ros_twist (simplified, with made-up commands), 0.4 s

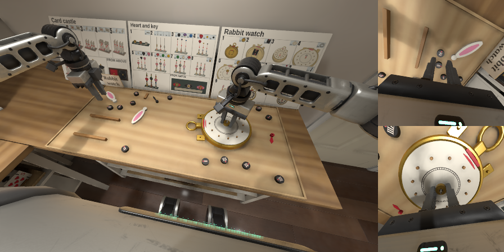R 446 -81 50, 0 0 -100, 44 90 0, 24. L 469 456 90, 0 0 -100, 99 14 0, 26. Base. Head 10 53. Camera 113 13 439, 59 10 -80, 17 -98 0

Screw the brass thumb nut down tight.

right_twist: {linear: {x: 0.000, y: 0.000, z: -0.001}, angular: {x: 0.00, y: 0.00, z: -2.05}}
right_gripper: {position: 0.000}
left_twist: {linear: {x: 0.000, y: 0.000, z: 0.000}, angular: {x: 0.00, y: 0.00, z: 0.00}}
left_gripper: {position: 0.026}
cmd_vel: {linear: {x: 0.000, y: 0.000}, angular: {z: 0.000}}
head: {pan: 0.00, tilt: 0.00}
